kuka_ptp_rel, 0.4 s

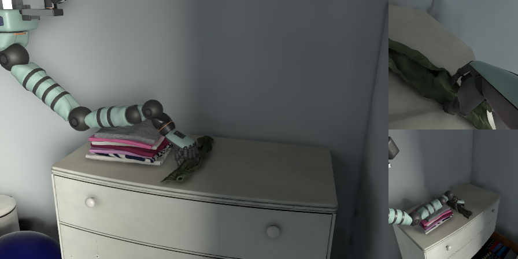R joints 5 48 62 2 -67 -1, 750 -51 864, 8 -1 -100, 99 -10 8, 28, tips 15 16 124, 23 75 126, 5 43 74, -11 40 66, -27 38 59. Torso joints 332. Base. Camera 1130 -1313 1447, -26 91 -32, 96 27 1

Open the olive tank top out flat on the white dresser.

PTP_REL {A1 0.01, A2 1.40, A3 -2.41, A4 -0.01, A5 0.62, A6 0.00}
GRIP(38.1)
SET_thumb({thumb_x -0.3, thumb_y -4.6, thumb_z -0.2})
SET_index({index_x 0.3, index_y 4.5, index_z 0.0})
